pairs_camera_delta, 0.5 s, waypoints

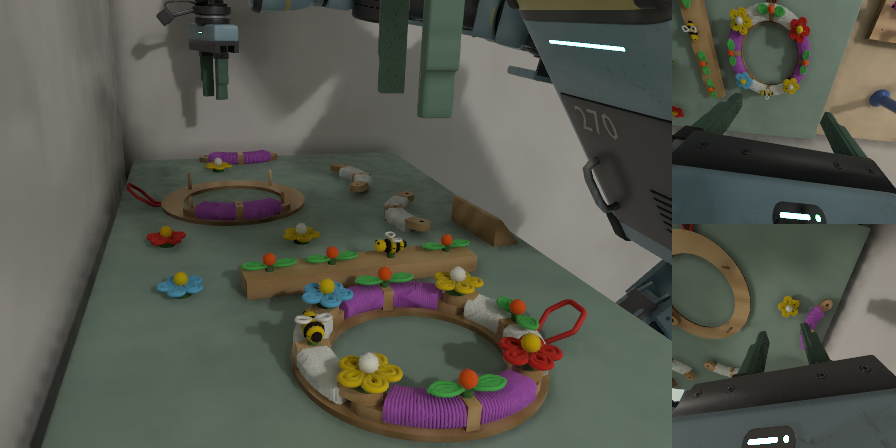R -229 -251 1136, -3 94 33, -61 -28 75, 45. L 53 -98 427, -2 94 33, 14 33 -93, 110. Base. Camera 305, 2 -94 -33

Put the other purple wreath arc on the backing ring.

R: position x=+0 y=+52 z=+98 rotation rx=-0.9 ry=+34.7 rz=+12.1 | L: position x=+0 y=+0 z=+0
